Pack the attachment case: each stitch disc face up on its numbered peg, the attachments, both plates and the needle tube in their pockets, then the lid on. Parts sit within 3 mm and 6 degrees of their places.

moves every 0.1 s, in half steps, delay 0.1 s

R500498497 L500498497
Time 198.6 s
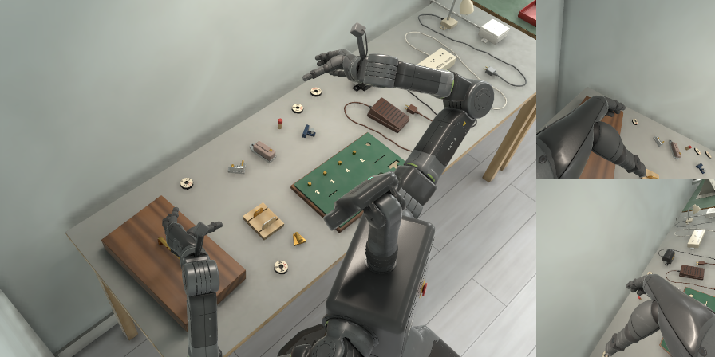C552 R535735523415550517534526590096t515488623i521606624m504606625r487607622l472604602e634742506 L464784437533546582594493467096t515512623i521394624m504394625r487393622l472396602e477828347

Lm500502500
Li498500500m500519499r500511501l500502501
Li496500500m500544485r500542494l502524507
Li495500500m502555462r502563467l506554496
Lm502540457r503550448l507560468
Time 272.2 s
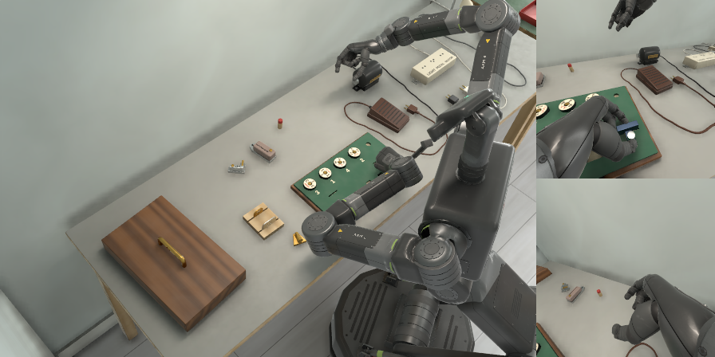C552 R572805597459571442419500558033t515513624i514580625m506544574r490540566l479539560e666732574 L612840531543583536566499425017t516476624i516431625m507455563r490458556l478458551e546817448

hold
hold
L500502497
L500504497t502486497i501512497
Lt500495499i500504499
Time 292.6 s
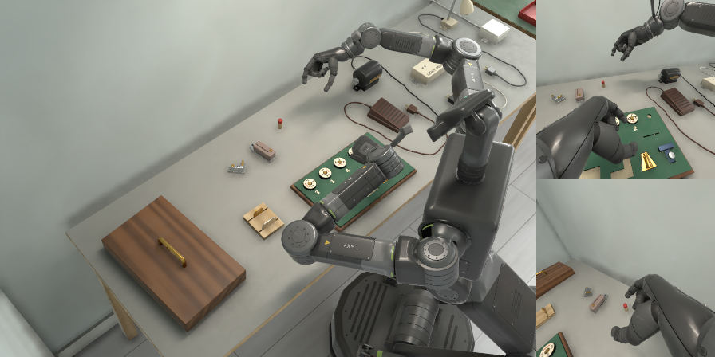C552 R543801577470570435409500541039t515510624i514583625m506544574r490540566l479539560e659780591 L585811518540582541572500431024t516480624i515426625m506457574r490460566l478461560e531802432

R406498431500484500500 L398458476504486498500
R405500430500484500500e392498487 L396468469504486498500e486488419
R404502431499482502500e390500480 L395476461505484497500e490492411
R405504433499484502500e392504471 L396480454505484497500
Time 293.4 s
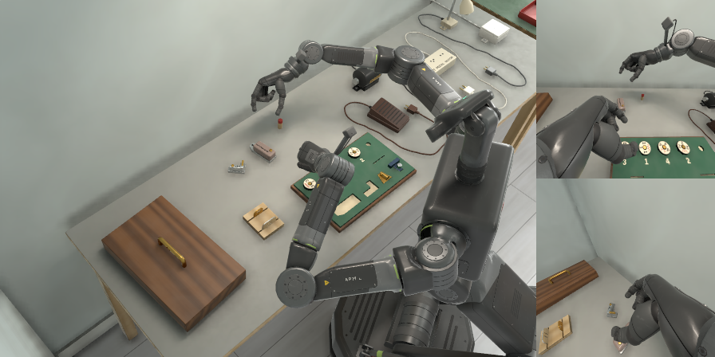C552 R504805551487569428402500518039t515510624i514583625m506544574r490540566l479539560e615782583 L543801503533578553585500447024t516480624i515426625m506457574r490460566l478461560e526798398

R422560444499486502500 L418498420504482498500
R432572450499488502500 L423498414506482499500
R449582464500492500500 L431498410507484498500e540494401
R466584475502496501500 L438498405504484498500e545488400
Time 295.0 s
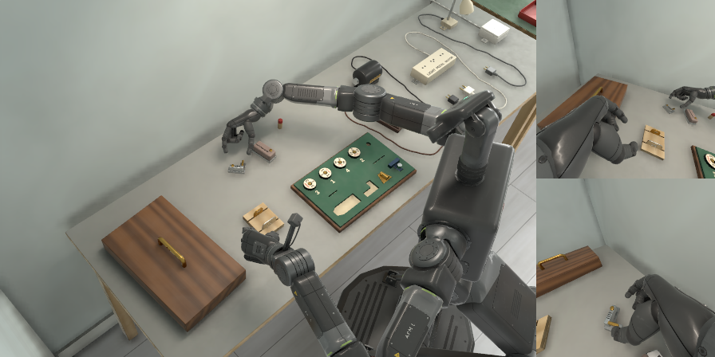C552 R484836537495568427400500506039t515510624i514583625m506544574r490540566l479539560e586798556 L504805440514571569598500480024t516480624i515426625m506457574r490460566l478461560e564783336

hold
hold
R504498501
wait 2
L503496503
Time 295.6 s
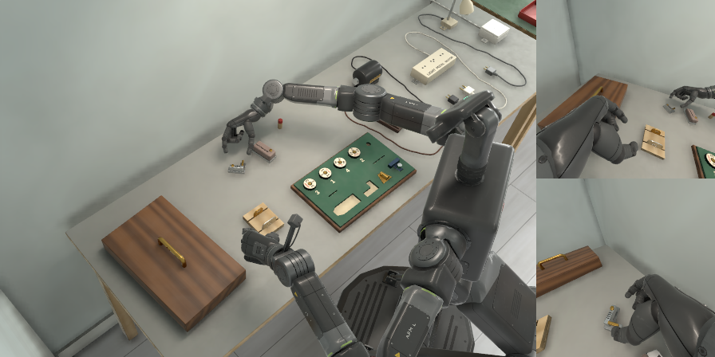C552 R484836537495568427400500506039t515510624i514583625m506544574r490540566l479539560e586798556 L504805440514571569598500480024t516480624i515426625m506457574r490460566l478461560e564783336

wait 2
L503498503
hold
R503498500
R503500490500502500500
R502504478
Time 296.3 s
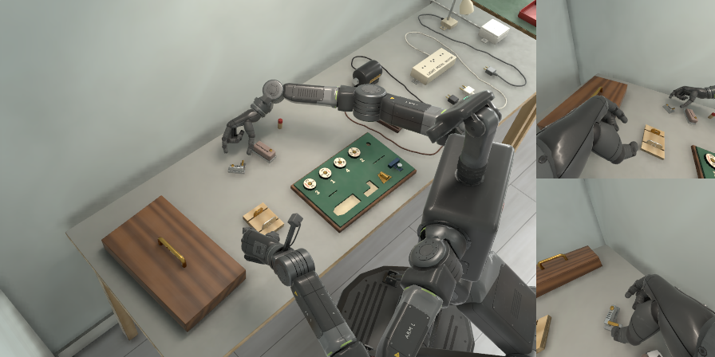C552 R484836537495568427400500506039t515510624i514583625m506544574r490540566l479539560e586798556 L504805441514571569598500480024t516480624i515426625m506457574r490460566l478461560e564783336

R503512468500504500500
R502518463500506500500
R502526466
R502528476500504500500t500503500i500497500e501510498
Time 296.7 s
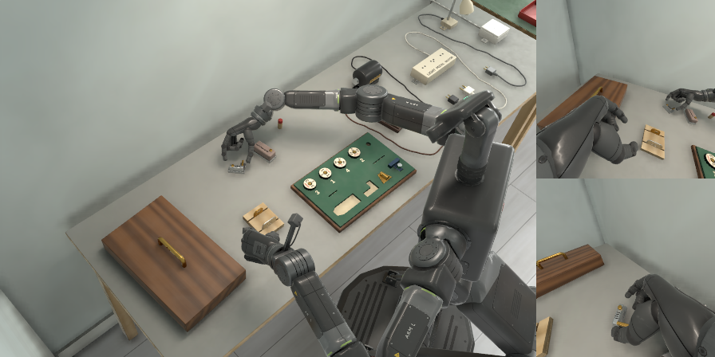C552 R484839530493568427400500509039t515510624i514583625m506544574r490540566l479539560e588800558 L504805441514571569598500480024t516480624i515426625m506457574r490460566l478461560e564783336

R501524486t501505500i501495500
R503514497t500502500i500498500
R503506500t501505500i501495500
Rt499500500i500501500
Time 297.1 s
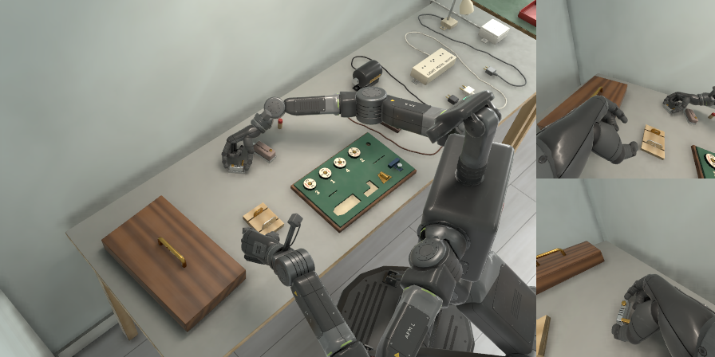C552 R483844528493569428401500510034t515513624i515580625m506544574r490540566l479539560e589802558 L504805441514571569598500480024t516480624i515426625m506457574r490460566l478461560e564783336

R503498500t500499500i500501500
Rt500501500i500497500
Rt500508500i500490500
Rt500502500i500498500
Rt500507499i500495499m500500499r500500499l500500499
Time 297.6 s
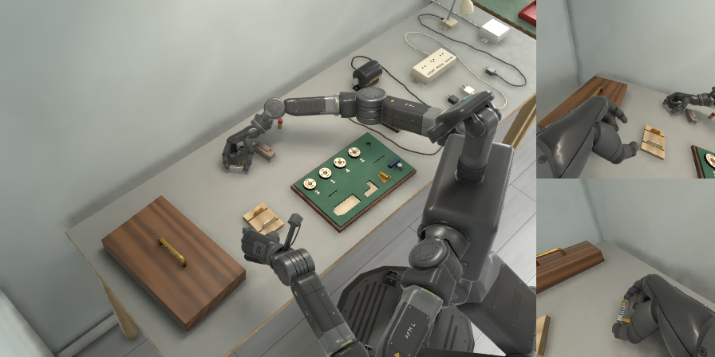C552 R483844528493568427401500510031t515515624i515577625m506544574r490540566l479539560e589802558 L504805441514571569598500480024t516480624i515426625m506457574r490460566l478461560e564783336

Rt501512498i501490498m500500497r500500497l500500497
Rt501518497i502484497l501500497
Rt501516497m500500497r500500497
Rt501517497i502483497m500500497r500500497l501501497
Ri502483496m500500497
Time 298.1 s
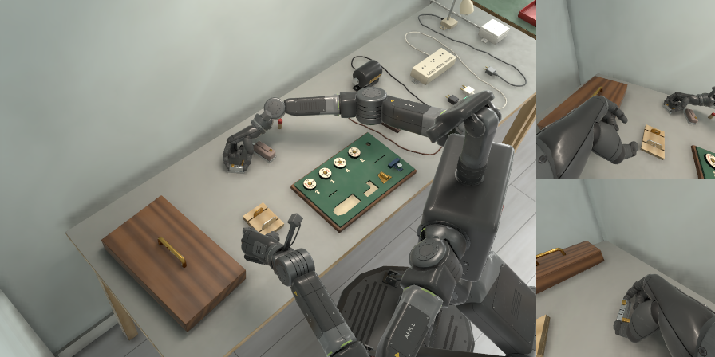C552 R483844528493568427401500510024t515520624i515573625m507544571r490540563l479539557e589802558 L504805441514571569598500480024t516480624i515426625m506457574r490460566l478461560e564783336

Rm500500497r500500497l500500498
Rm500500497r500500497l500500498
hold
Rt502518496m500500497r499501498l500501498
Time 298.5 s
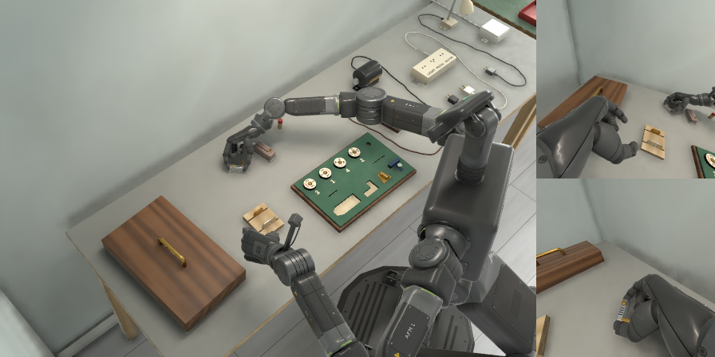C552 R483844528493568427401500510024t515519624i516573625m507544567r491540559l479539554e589802558 L504805441514571569598500480024t516480624i515426625m506457574r490460566l478461560e564783336

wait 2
Rm500501499r500501499l500501499
hold
R505496504
Rr500502499
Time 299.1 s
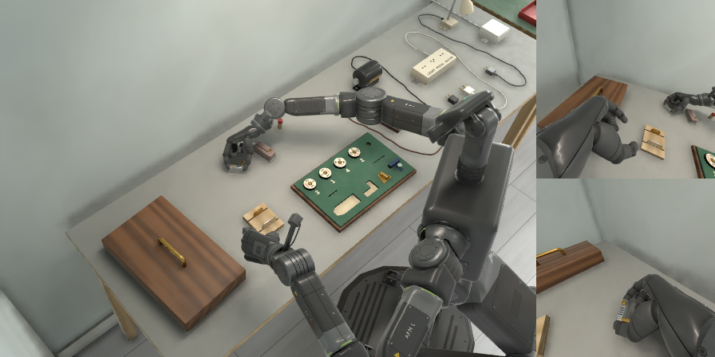C552 R483844528493568427401500510024t515520624i516573625m507545563r490541557l478541551e589802558 L504805441514571569598500480024t516480624i515426625m506457574r490460566l478461560e564783336

hold
hold
R503482500
R506466499
R517446498500496500500
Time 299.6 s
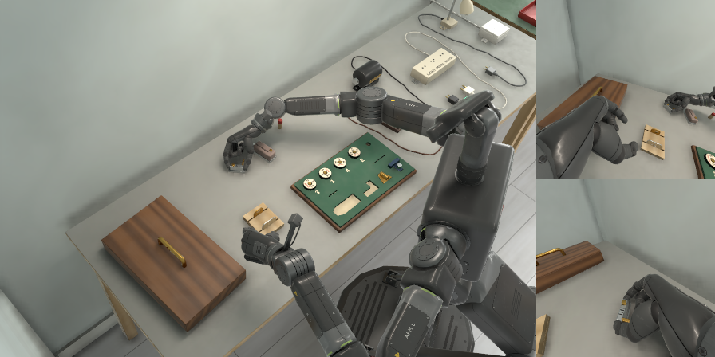C552 R484844528493568427401500510024t515520624i516573625m507545563r490543556l478541551e589802558 L504805441514571569598500480024t516480624i515426625m506457574r490460566l478461560e564783336

R534438497500492500500
R563446489500486500500
R589462485500480500500e559484561
R605480482500476500500e566492559
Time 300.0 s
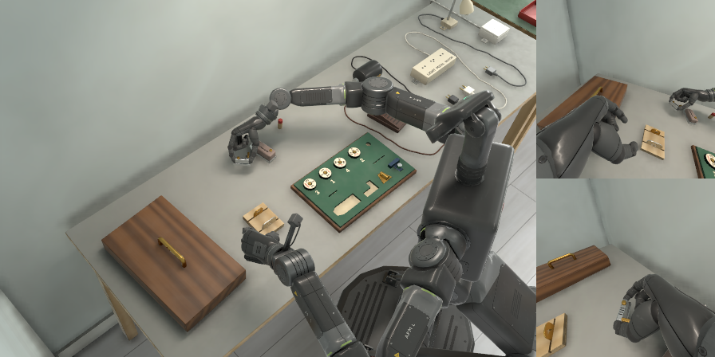C552 R490833527496569427400500505024t515520624i516573625m507545563r490543556l478541551e594797566 L504805441514571569598500480024t516480624i515426625m506457574r490460566l478461560e564783336

R609488481498474499500e566500552
R610498479498474499500e563508543
R610498479498474499500e564506539
R610496479497474500500e563504533
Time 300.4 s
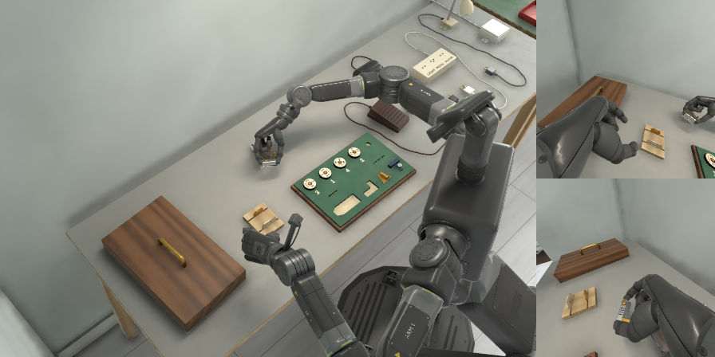C552 R512831522508569428401500489024t515520624i516573625m507545563r490543556l478541551e608797577 L505805441514571569598500480024t516480624i515426625m506457574r490460566l478461560e564783336

R610498479498474499500e561504529
R609498481500474500500e558502527
R609498481500472500500e558502524
R610498479498472499500e556500520
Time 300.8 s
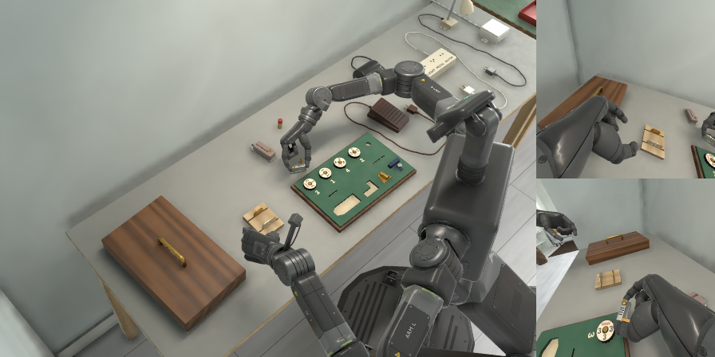C552 R534830518521569430404500472024t515520624i516573625m507545563r490543556l478541551e621797584 L505805441514571569598500480024t516480624i515426625m506457574r490460566l478461560e564783336

R610498479498474499500e556498517
R610498479498474499500e555498514
R610500479500474500500e554496513
R607498479499474502500e554494510
